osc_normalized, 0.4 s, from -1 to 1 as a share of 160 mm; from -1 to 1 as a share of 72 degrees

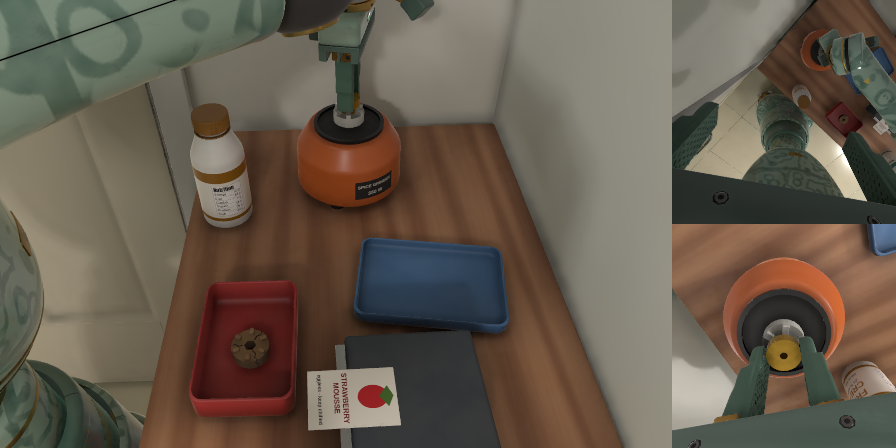R 565 3 943, 0 0 -100, -71 -71 0, 28. L 484 134 1420, 7 0 -100, 0 -100 0, 110. Camera 205 -538 1339, 38 61 -69, 84 -54 -1

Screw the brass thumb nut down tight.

[0.001, 0.000, -0.001, -0.006, -0.002, -0.399, 0.58, 0.000, -0.001, 0.000, 0.000, 0.000, 0.000, -1.00]
